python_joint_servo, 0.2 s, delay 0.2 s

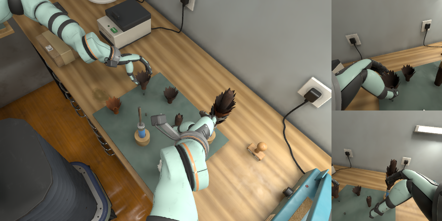R joints 80 92 -67 115 98 -42 81, 539 -237 281, 8 61 -79, 99 -14 -1, 79, tips 13 -7 104, 17 84 106, 3 86 105. L joints 76 49 -74 105 50 -65 135, 576 38 133, 16 -56 -82, -97 -26 -1, 47, tips 13 -12 104, 18 -74 106, 3 -69 106. Torso joints 223. Base. Camera 336 -392 764, 32 38 -87, 82 -57 5
right.servo_j([1.404, 1.607, -1.171, 2.002, 1.712, -0.734, 1.419])
right.gripper.move(0.079)
right.move_thumb(0.013, -0.007, 0.104)
right.move_index(0.017, 0.084, 0.106)
right.move_middle(0.003, 0.086, 0.105)
left.servo_j([1.333, 0.854, -1.294, 1.839, 0.876, -1.130, 2.354])
left.gripper.move(0.047)
left.move_thumb(0.013, -0.012, 0.104)
left.move_index(0.018, -0.074, 0.106)
left.move_middle(0.003, -0.069, 0.106)
torso.move(0.223)
base.move(0.000, 0.000, 0.000)

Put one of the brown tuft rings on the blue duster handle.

right.servo_j([1.403, 1.605, -1.172, 2.000, 1.711, -0.733, 1.418])
right.move_index(0.017, 0.086, 0.106)
left.servo_j([1.507, 0.843, -1.230, 1.936, 1.137, -1.350, 2.432])
left.gripper.move(0.032)
left.move_thumb(0.012, -0.021, 0.103)
left.move_index(0.018, -0.073, 0.107)
left.move_middle(0.004, -0.061, 0.104)
